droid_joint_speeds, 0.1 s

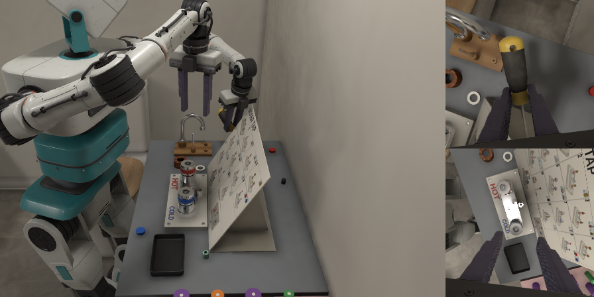R joints 116 3 -82 81 115 -103 -2, 381 50 359, -1 0 -100, 100 -9 -1, 56. L joints 96 60 -100 102 -88 100 -1, 405 357 145, -20 18 -96, 68 73 -1, 26. Torso joints 381. Base. Camera 723 -858 840, -23 81 -53, 96 29 3

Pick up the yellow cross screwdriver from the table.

[0.23, -0.14, -0.11, -0.34, 0.17, -0.02, -0.44, 0.57, 0.07, -0.12, 0.03, -0.18, 0.46, 0.31, 1.25, 1.00, -0.005, 0.000, 0.000, 0.00]
